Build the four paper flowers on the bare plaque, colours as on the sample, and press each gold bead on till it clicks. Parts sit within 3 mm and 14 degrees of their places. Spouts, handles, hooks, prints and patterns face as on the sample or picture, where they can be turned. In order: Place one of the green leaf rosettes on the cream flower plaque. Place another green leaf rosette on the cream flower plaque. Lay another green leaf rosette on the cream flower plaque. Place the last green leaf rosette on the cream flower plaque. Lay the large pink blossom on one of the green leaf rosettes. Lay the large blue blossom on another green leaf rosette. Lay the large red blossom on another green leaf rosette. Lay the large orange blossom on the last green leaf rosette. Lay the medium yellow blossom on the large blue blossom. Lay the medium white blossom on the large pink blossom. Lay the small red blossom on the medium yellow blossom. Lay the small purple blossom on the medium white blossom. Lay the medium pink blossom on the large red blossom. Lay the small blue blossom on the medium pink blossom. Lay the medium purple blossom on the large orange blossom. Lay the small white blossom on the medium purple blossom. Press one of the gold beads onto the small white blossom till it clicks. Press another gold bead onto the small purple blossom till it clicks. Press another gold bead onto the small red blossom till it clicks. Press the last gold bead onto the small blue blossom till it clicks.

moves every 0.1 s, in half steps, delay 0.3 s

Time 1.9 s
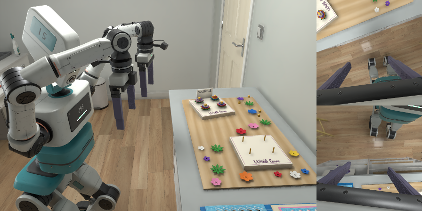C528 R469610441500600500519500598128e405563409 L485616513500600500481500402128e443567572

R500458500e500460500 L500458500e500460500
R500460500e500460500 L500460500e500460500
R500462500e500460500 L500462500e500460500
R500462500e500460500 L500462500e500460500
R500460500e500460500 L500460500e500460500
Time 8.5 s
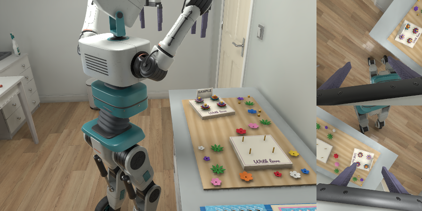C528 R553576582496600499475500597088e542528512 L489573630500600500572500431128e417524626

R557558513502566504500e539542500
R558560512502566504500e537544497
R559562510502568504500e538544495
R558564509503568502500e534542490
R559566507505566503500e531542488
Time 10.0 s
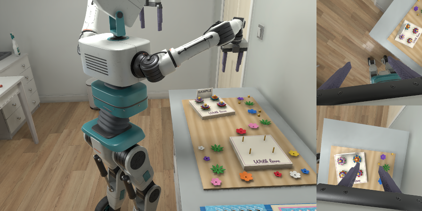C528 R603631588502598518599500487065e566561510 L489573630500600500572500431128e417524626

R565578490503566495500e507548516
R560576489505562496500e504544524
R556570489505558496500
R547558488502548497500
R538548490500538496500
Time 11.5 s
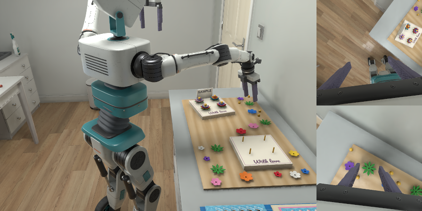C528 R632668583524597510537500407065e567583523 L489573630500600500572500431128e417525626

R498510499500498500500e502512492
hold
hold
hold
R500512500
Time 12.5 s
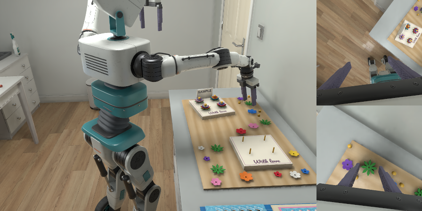C528 R631676582523597510539500408065e567588522 L489573630500600500572500431128e417524626

hold
R500502500500500500491
hold
hold
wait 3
R500504500
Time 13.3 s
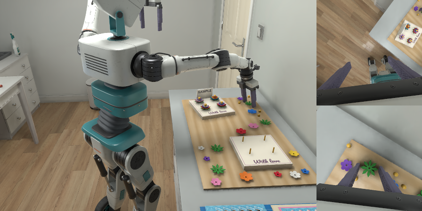C528 R631677582524597510539500408059e567589523 L489573630500600500572500431128e417524626

R500490500
R500476496500502500500
R497464475500506500500
R492466448500508500500
R489478421500510500500
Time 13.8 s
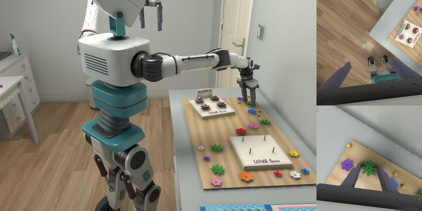C528 R631675582524597510539500408057e568587521 L489573630500600500572500431128e417524626

R485488405500510500500e511478392
R484490399500510500500e505488391
R484490399501510503500e497500393
R484492399499510502500e489508395
R486492398499510502500e484506406
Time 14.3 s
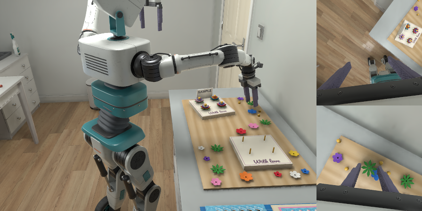C528 R628669563525596508531500405057e571579496 L489573630500600500572500431128e417525626

R485490400499510502500
R484490399499510502500
R485492397499510502500
R486492398499510502500
R485492400500510500500
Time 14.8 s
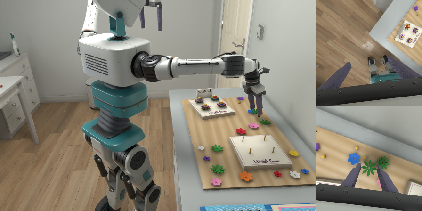C528 R624666535526596506522500402057e565581469 L489573630500600500572500431128e417524626

R484492399500510500500
R484492399499510502500
R484492402497510501500
R488492411497510501500
R489494426499510502500e460528466
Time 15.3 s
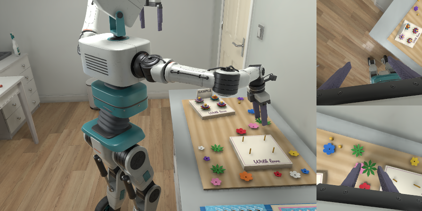C528 R620663507526596504512501401057e552588446 L489573630500600500572500431128e417524626

R492496448500510500500
R496498467500508500500
R499502483
R500506496
hold
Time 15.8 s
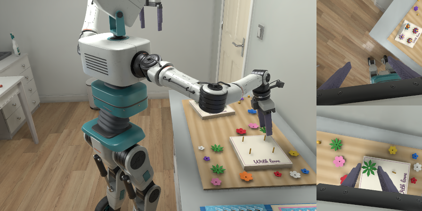C528 R617662487526597501503501400057e541595437 L489573630500600500572500431128e417524626

hold
hold
R496500500
R494500499
R495502497
R498506499
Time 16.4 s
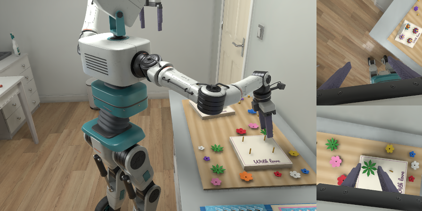C528 R617662485526597501502500400057e541595437 L489573630500600500572500431128e417524626

R500508500
R500510500
R500510500
R500512500
R500520500
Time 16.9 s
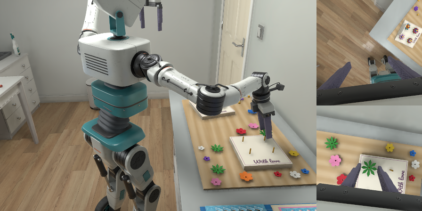C528 R616664485526597501502500400057e541595437 L489573630500600500572500431128e417524626

R500526500
R500524500
R500518500500500500509
hold
R500502500
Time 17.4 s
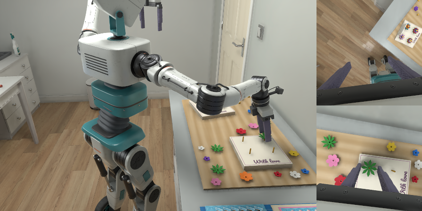C528 R616669485525597501502500400057e541595437 L489573630500600500572500431128e417524626

hold
R500498500
R502486501
R503476507
R511480528500498504500
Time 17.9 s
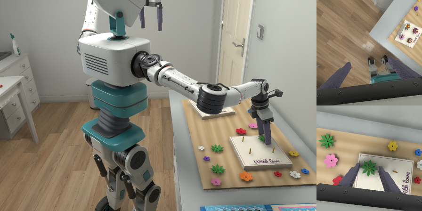C528 R616671485526597501502500400066e541594437 L489573630500600500572500431128e417524626

R520492552499496509500
R529502569497494512500
R532510578499494513500
R534512583500494512500
R532512582498494511500
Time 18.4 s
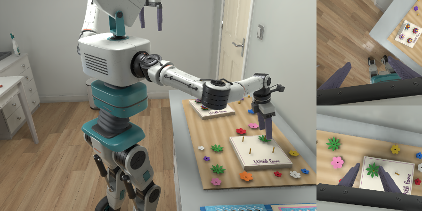C528 R619667493521598501504500400066e551589446 L489573630500600500572500431128e417524626

R534512583498494511500
R533512581500494512500
R529510571501494510500
R527508560499494509500
R518506544499496509500
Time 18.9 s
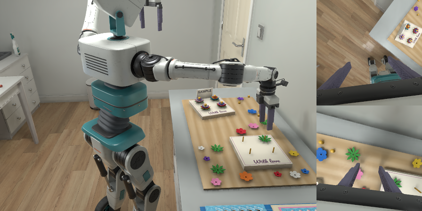C528 R628670516509600500510499401066e567582474 L489573630500600500572500431128e417524626

R511504528499496506500
R507504511
R503504502500500500500
hold
R500502500
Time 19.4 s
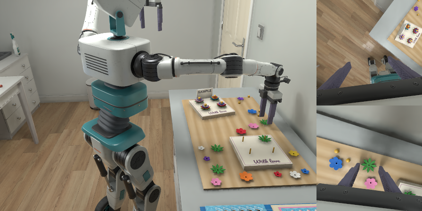C528 R633672529500600500515500401066e571586492 L489573630500600500572500431128e417524626

hold
hold
R500506500
R501512498
R500518500
R500520500
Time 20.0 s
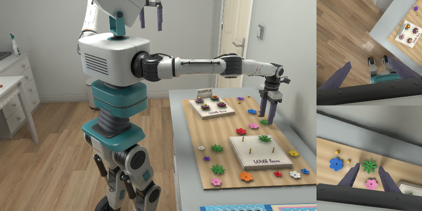C528 R634673529500600500515500401066e571586492 L489573630500600500572500431128e417524626

hold
hold
R500500500
R500500500500500500491
hold
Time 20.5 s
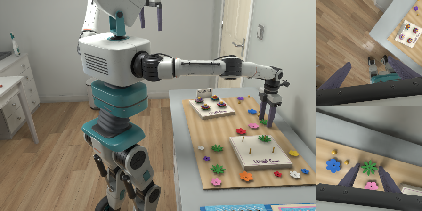C528 R634677529500600500515500401066e571588493 L489573630500600500572500431128e417524626

hold
hold
hold
R500506500500500500497
R500498500
R500484500
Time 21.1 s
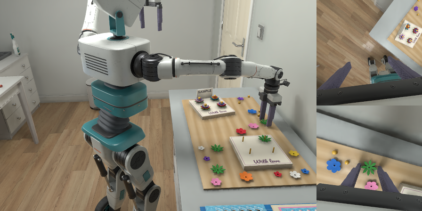C528 R634676529500600500515500401057e571588493 L489573630500600500572500431128e417524626

R497468489502506501500
R492460467502518501500
R485462444500528500500
R480468425500530500503
R477472414499530502500
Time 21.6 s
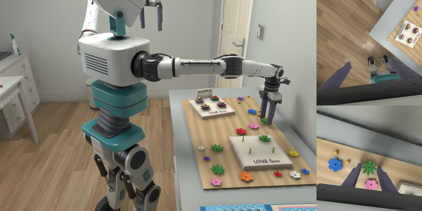C528 R633672527500600500511500401054e570584488 L489573630500600500572500431128e417524626

R475474410499530502500
R476476411500530500500
R476480411500530500497
R475486410499530502500
R475494410499530502509
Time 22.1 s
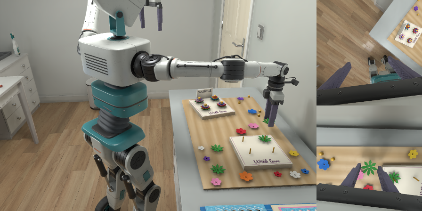C528 R627663505500600500482500402057e563582464 L489573630500600500572500431128e417524626

R476498411500530500500
R476500408500530500500
R477502414499530502500
R480502425499530502500e466526468
R486502442499528502500e474522477
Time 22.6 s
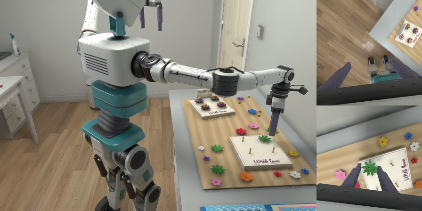C528 R621661480501600500454500411054e551588446 L489573630500600500572500431128e417524626

R489502463500524500500e483516485
R494504480500516500500
R498506492
hold
R500502500
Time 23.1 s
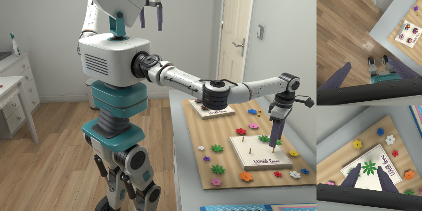C528 R616661464500600501433501426056e545593440 L489573630500600500572500431128e417524626

hold
hold
hold
R500504500
R500510500
R500512500
